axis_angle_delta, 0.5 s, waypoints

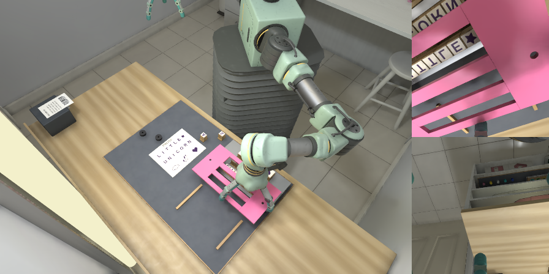R 423 -158 236, 0 0 -100, 0 100 0, 142, tips 0 -82 147, 71 41 147, -71 41 147. L 217 638 88, 0 1 -100, -63 78 0, 142, tips 0 85 144, 76 -42 144, -74 -41 145. Base. Camera 383 967 882, -6 -57 -82, -99 13 -1

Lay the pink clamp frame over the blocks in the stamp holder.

right position: 0.0 0.0 0.0; rotation: 0.66 -0.75 -0.01 0.1
left position: -6.0 -4.7 -1.4; rotation: -0.94 0.33 -0.05 0.5; gripper: 14.0; thumb: 0.0 -0.8 0.2; index: -1.6 0.7 0.6; middle: 1.7 0.7 0.6
